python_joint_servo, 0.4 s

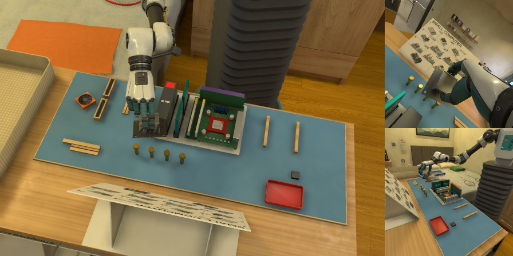R joints 8 45 93 37 -38 9, 555 -488 173, 43 -2 -90, 90 -6 43, 50, tips 15 13 124, 24 79 125, 6 79 125, -10 43 56, -22 42 51. Torso joints 454. Base. Camera 1210 -506 1113, -54 12 -83, 15 99 5
arm.servo_j([0.142, 0.783, 1.615, 0.654, -0.662, 0.155])
arm.gripper.move(0.050)
arm.move_thumb(0.015, 0.013, 0.124)
arm.move_index(0.024, 0.079, 0.125)
arm.move_middle(0.006, 0.079, 0.125)
arm.move_ring(-0.010, 0.043, 0.056)
arm.move_little(-0.022, 0.042, 0.051)
torso.move(0.454)
base.move(0.000, 0.000, 0.000)

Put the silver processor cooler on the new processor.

arm.servo_j([0.282, 0.491, 1.773, 0.266, -1.156, 0.297])
arm.gripper.move(0.036)
arm.move_thumb(0.016, 0.037, 0.120)
arm.move_index(0.023, 0.068, 0.123)
arm.move_middle(0.006, 0.067, 0.122)
arm.move_little(-0.021, 0.042, 0.051)
